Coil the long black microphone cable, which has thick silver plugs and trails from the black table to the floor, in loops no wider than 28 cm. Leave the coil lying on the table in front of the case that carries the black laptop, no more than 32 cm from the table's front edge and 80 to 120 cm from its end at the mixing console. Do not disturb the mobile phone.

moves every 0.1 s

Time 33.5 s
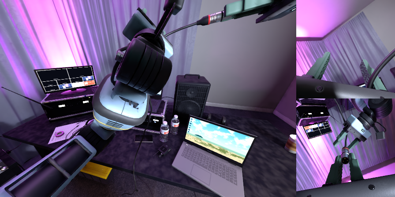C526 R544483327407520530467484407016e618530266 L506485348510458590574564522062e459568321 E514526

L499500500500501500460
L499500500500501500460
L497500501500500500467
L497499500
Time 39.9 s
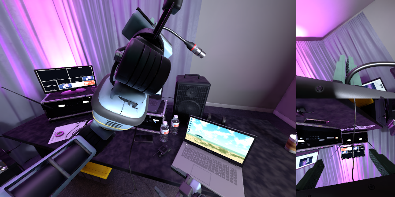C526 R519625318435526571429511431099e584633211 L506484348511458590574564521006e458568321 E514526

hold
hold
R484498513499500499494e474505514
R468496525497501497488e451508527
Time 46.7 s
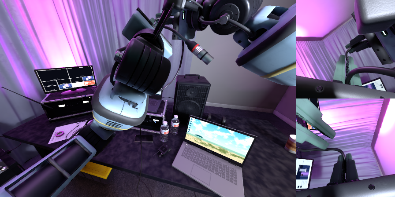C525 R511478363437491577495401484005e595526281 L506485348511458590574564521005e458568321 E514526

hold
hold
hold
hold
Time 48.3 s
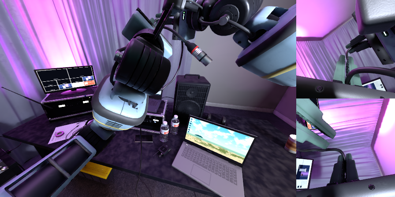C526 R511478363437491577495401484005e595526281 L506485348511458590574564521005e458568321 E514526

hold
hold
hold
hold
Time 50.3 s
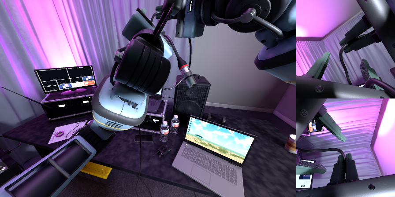C526 R510477347437491577495401484005e602527277 L506485348511458590574564521066e458569321 E514526

R500500477
R505502485
R510504495
R508503500
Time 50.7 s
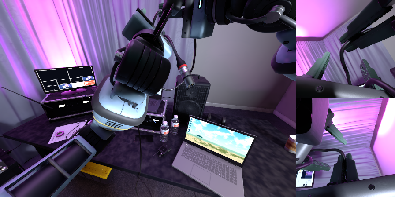C525 R512478340437491577495401484005e606528275 L506485348511458590574564521066e458569321 E514526

Re504498497
Le499497502
hold
hold
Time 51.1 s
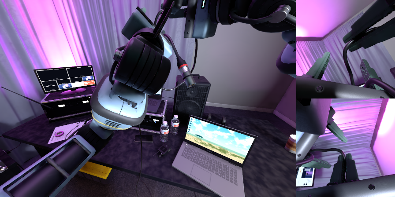C526 R513478339437491577495401484005e607526274 L506484348511458590574564521066e458568321 E514526

hold
hold
hold
hold
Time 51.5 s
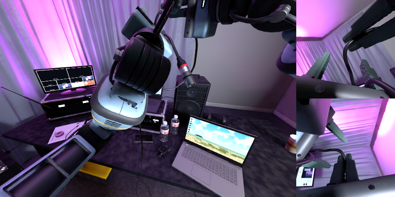C526 R513478340437491577495401484005e607527274 L506484348511458590574564521066e458568321 E514526

hold
hold
hold
hold
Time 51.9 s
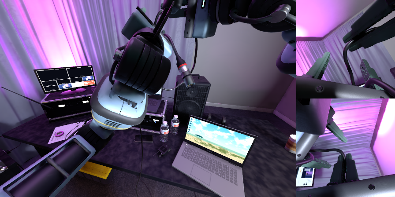C526 R513478340437491577495401484005e607527274 L506484348511458590574564521066e458568321 E514526

hold
hold
hold
hold
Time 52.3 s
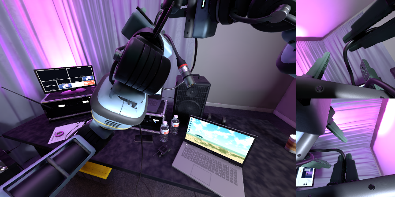C526 R513478340437491577495401484005e607527274 L506484348511458590574564521066e458568321 E514526

R500500500
L500500500500500500460
L500500500499500500460
L500500500499500500460
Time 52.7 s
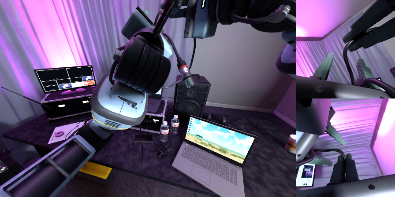C526 R513478340437491577495401484005e607527274 L506484348511458590574564521044e458567321 E514526

L500499500500500500460
L500500500500500500471
L500500500
hold
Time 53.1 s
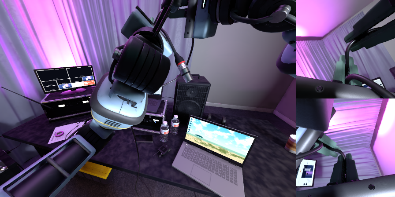C526 R513478340437491577495401484005e607527274 L505484348511458590574564521006e458567321 E514526

hold
hold
hold
hold
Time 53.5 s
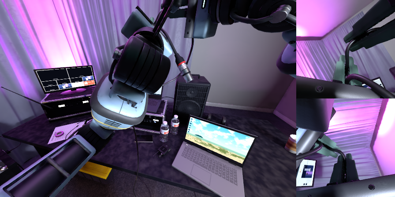C526 R513478340437491577495401484005e607527274 L506484348511458590574564521006e458567321 E514526

hold
R500500500500500500528
hold
hold
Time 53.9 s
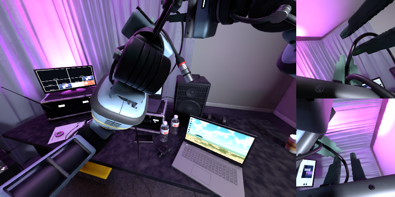C526 R513478339437491577495401484029e607527274 L506484348511458590574564521006e458567321 E514526

hold
R507501492
R519503478499500500500
R530505470497500502500
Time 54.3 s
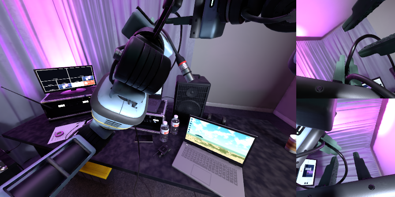C526 R516479335437492577495401485033e611527271 L506484348511458590574564521006e458567321 E514526

R536508469492498505500
R541511474486496509500
R545514478481495513500
R547516480478494515500e532519465 L500500501501500500500
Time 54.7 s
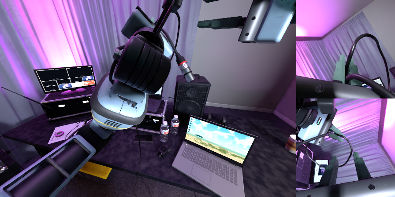C526 R534483323434497575509400504033e625534259 L506484348511458590574564521006e458567321 E514526

R548516480477494516500
R545518482476495517500 L500499499502500500500
R539525487474497519500 L500500499502500500500
R532533494471500522500 L500499500502500499500
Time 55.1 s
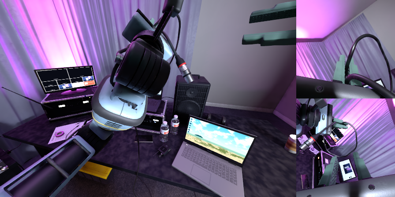C525 R554492316429505570534415540033e637544244 L506485348511456589574564523006e457569322 E514526

R524542501469503525500 L500499500502500499500
R518548504467506527500e513516467 L500500500502500500500
R516550505466507527500e510511468 L499499500502500500500
R516550505466507527500 L499499499502500500500
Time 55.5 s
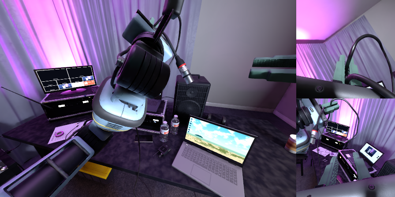C526 R563512316431510571564463567033e642551229 L506484348511453588574563525006e456569321 E514526

R516549505466507528500 L500499499502500500500
R512551505466507528503
R506550503468508528500 L500499500502500500500
R498549502469509528507
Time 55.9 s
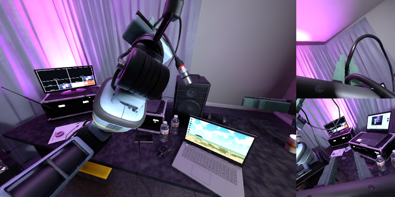C526 R568535318433517572573528562036e644556219 L506484348511451586574562526006e455570321 E514526

R490547501470509529500 L500499500502500499500
R486545500471509529507 L500499500502500499500
R486543499473509527500 L500500500502500500500
R486540499474508526506
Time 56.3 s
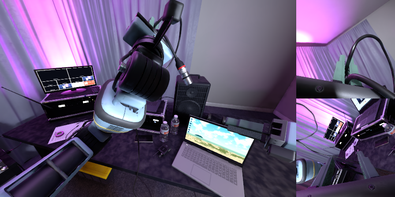C526 R563555318435519573556578529050e644559217 L506484348510448585574561528006e455571321 E514526

R486540499473508526500 L500499500501500500500
R486542500473509526507 L500499500
R485544500472510528500
R484546500471510530507
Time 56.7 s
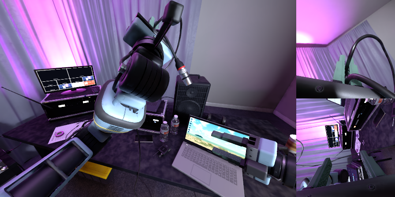C526 R557574318436522573520597488063e643568220 L506484348510447584574560529006e454571321 E514526

R480546500471509529500
R474544501473509527507
R468541502475509525500
R464539502477508523507
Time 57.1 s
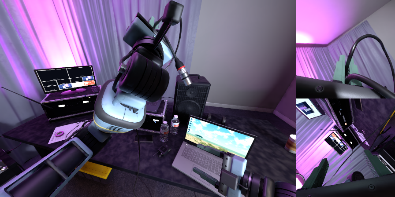C526 R545594318435525572476583450077e634591224 L506484348510447584574560529006e454571321 E514526

R461538502478507522500e452567502
R460538502479507522508e438571494
R461538502479508522500e428566486
R461538502479508522507e421556480
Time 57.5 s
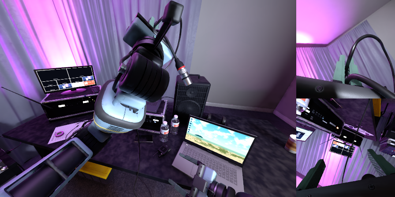C526 R527611319435526571446550432092e608621222 L506484348510447584574560529006e454571321 E514526

R461537502479507522500e416544477
R461538502479507522500e420531478
R472527501485505515500e446516485
R488510500494502506500
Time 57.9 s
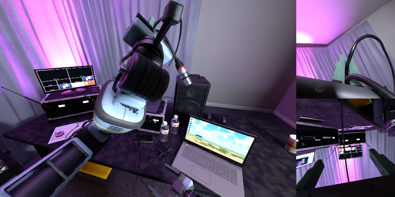C526 R512626320433526570430511429099e577635214 L506484348510447584574560529006e455571321 E514526

hold
hold
R500500500
hold
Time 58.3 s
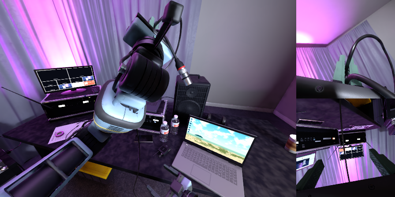C526 R511626320433526570430509430099e576635214 L506484348510447584574560529006e454571321 E514526

hold
hold
hold
hold
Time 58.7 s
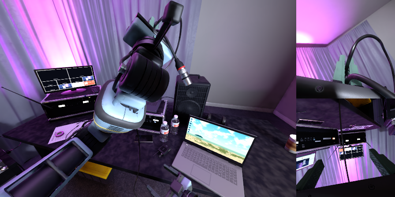C526 R511626320433526570430510430099e576635214 L506484348510447584574560529006e454571321 E514526

hold
hold
hold
R487498518498502497489e470503515
R473495535496504494478e444502532
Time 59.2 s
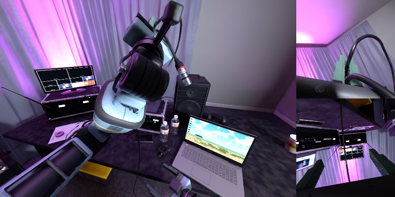C525 R509626323435528570429510430097e571635217 L506484348510447584574560529006e454571322 E514526

R467493541495505493500e445496541
R469495540494505494478e462490543
R471498536495504495500e477488542
R474502532497502496475e490487539
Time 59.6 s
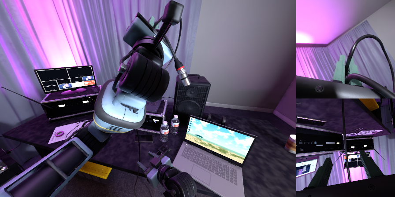C526 R496623341442539572426512434060e553632235 L506484348510447584574560529006e454571321 E514526

R477508528e498488532
R481510524e501488526
R490508514500501500500e502493514
hold
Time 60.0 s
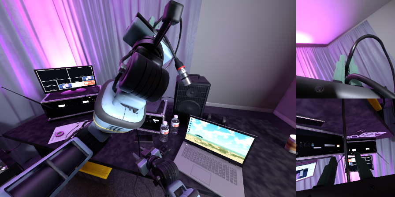C526 R488627351444541572425512435038e553627246 L506484348510447584575560529006e454571321 E514526

R500501499
R500500499500500500462
R500500500
hold
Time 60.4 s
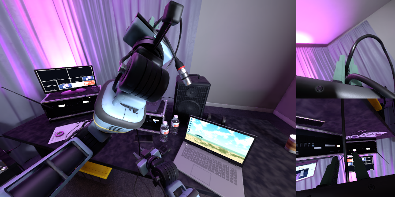C526 R488627351444541572425512435023e553627246 L506484348510447584574560529006e454571321 E514526

hold
hold
hold
hold
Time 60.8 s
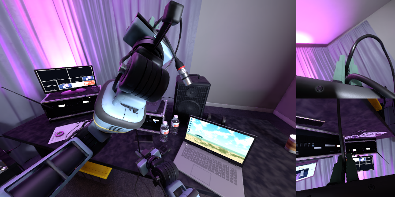C526 R488627351444541572425512435006e553627246 L506484348510447584574560529006e454571321 E514526

hold
hold
hold
R521494497508493489500e519501501 L500500501496500500500
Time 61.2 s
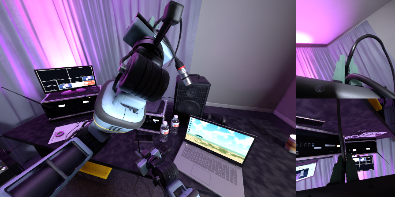C526 R488627351444541572425512435006e553627246 L506484348510447584574560529006e454571321 E514526

R543486494515485477500e546499506 L500501501493500501500
R552483493518483473500e564492511 L502501500492500501500
R551483494518483473500 L502502501492500501500
R549482494518482474500 L500502502491500501500
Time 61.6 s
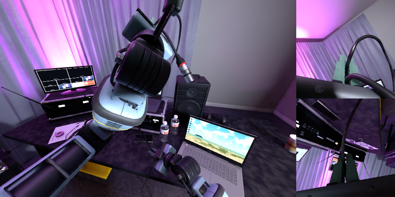C526 R508620348444545570454553429006e577624249 L506484348511457590574564522006e458568321 E514526

R546480495517482474500 L499502502491500501500
R543473497515482474500e557465514 L500502501492500501500
R539467500514481475500 L500502500492500501500
R536464502512480475500 L500502501491500501500
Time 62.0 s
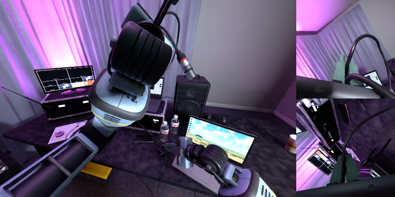C526 R527609347444551565499578438006e602610254 L506485349511469594573567513006e461565321 E514526

R535462502512480475500 L500502501491500501500
R535461503512480475500 L500502500492500501500
R535461503512480475500 L500502500493500501500
R533460503512480475500 L500501500495500501500
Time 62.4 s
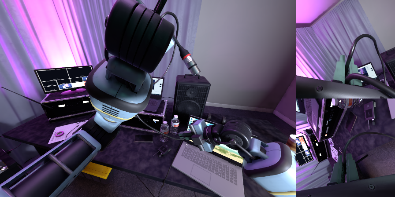C526 R543592348447562558546579459006e615590260 L506486349512481598572570505006e465561320 E514526

R530459504512479476500
R522455505513477478500
R515451505515475479500
R511449505515474480500
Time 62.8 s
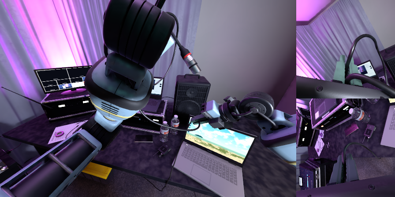C526 R554572350450569553579561495006e619573266 L506486349512483598571570504006e466560320 E514526

R510449506515474480500
R510449506515474480500
R509449506516473481500
R505449506517474482500
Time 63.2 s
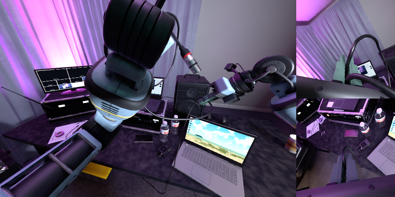C526 R558549352451573548586532540006e616556272 L506486349512483598571570504006e466560320 E514526

R500448505519474483500
R494447504522475485500
R489447503524475487500
R487447503525475488500
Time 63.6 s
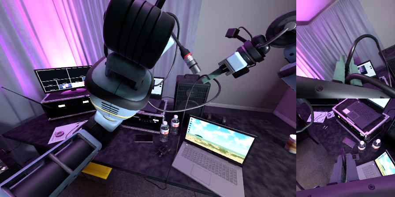C526 R556526354449569551567494574006e610542276 L506486349512483598571570504006e466560320 E514526

R486447503526475489500
R484449506526476489500
R482452509528478489500
R479458516532482489500
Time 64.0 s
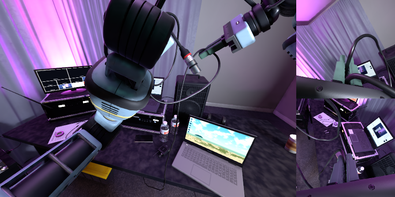C526 R549504357440557556533453582006e602530279 L506486349512483598571570504006e466560320 E514526

R476465524535486491500
R473468527537487492500
R472469528538488492500
R470471525539492493500
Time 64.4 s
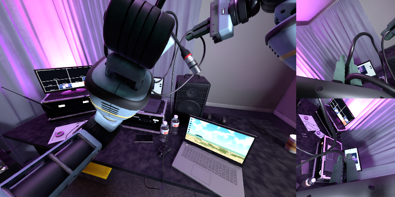C526 R537489368434532568508413549006e593529283 L506486349512483598571570504006e466560320 E514526

R467474520539495494500
R464479514539500495500
R461483508539505497500
R458485504540508498500e483529511
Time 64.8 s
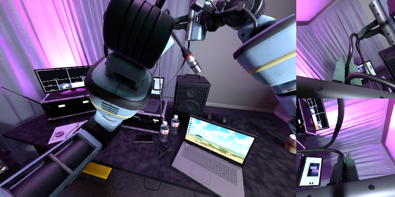C526 R522480375435495576498400492006e587537287 L506486349512483598571570504006e466560320 E514526

R459486501537507499500e476526511
R474491499523504500500
R492497499
R502499499501500500500
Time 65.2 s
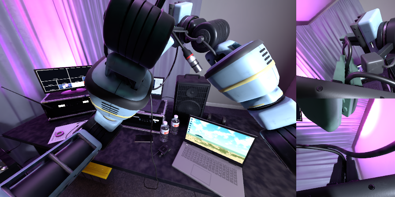C526 R510476375440469574495409458006e581544290 L506486349512483598571570504006e466560320 E514526

hold
hold
R499500501
hold
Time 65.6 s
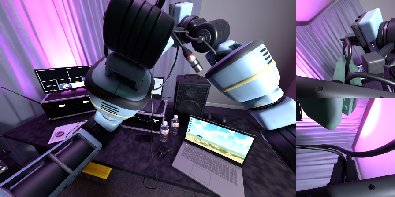C526 R510476375440469574495409458006e581544290 L506486349512483598571570504006e466560320 E514526

hold
hold
hold
hold
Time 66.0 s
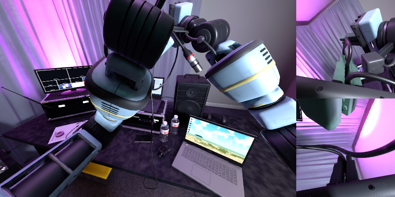C526 R510476375440469574495409458006e580544290 L506486349512483598571570504006e466560320 E514526

hold
hold
hold
hold
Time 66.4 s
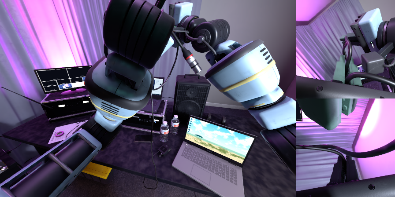C526 R510476375440469574495409458006e580544290 L506486349512483598571570504006e466560320 E514526

hold
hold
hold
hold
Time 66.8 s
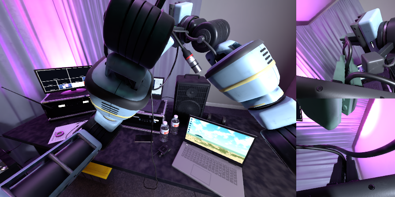C526 R510476375440469574495409458006e580544290 L506486349512483598571570504006e466560320 E514526

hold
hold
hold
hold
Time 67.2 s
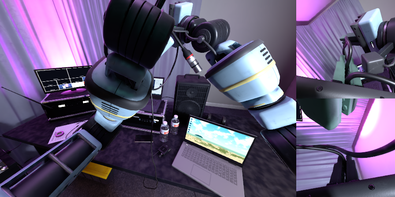C526 R510476375440469574495409458006e580544290 L506486349512483598571570504006e466560320 E514526

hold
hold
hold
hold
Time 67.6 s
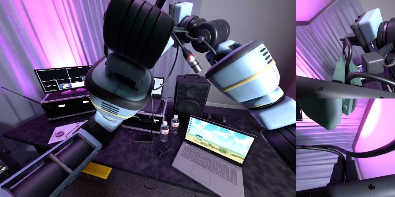C526 R510476375440469574495409458006e580544290 L506486349512483598571570504006e466560320 E514526

R518505495495498500500 L500498500505500499500
R537511491490497501500 L500497499509500498500
R546513489488496501500 L501497499511500499500
R544513488488496500500 L502497499511500499500
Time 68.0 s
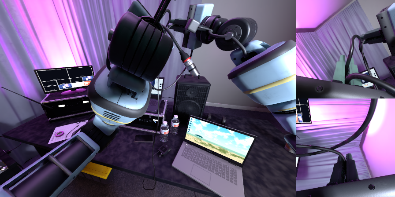C526 R526480371437479575498404471006e591546287 L506485349511470595572568513006e463564321 E514526

R539515486488496500500 L499497499511500499500
R535519483488496501500 L498497498511500499500
R530524478488496501500 L499498499511500499500
R526528473488497501500 L501498499511500498500
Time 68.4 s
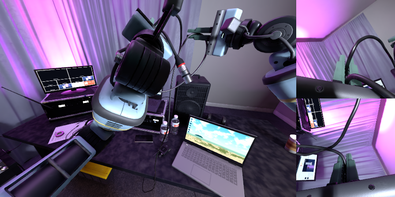C526 R541490363433492574501401489006e606550280 L506484348511454588574563524006e458569321 E514526

R523529471488497502500 L500497498511500499500e487507501
R520527473489497502500 L499497498510500499527
R511517483493498501500 L499499499506500499500
R503506495 L500500500
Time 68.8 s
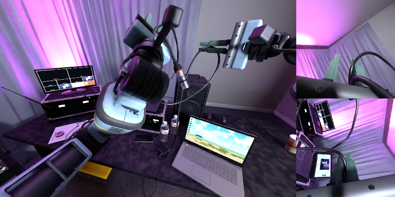C525 R547499353431500573503400502006e616556272 L506484347510444582575559531032e453572321 E514526

hold
hold
hold
hold
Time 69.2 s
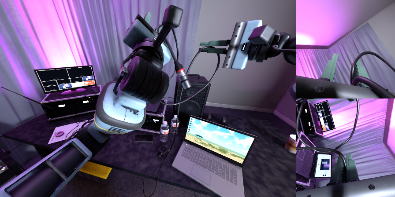C526 R547499353431500573503400502006e616556272 L506484348510444582575559531033e454572321 E514526

hold
hold
hold
hold
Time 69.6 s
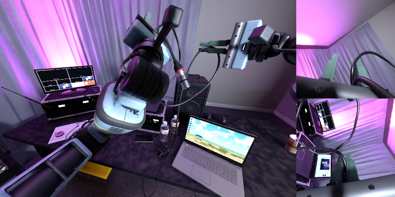C526 R547499353431500573503400502006e616556272 L506484348510444582575559531033e454572321 E514526

hold
hold
hold
hold
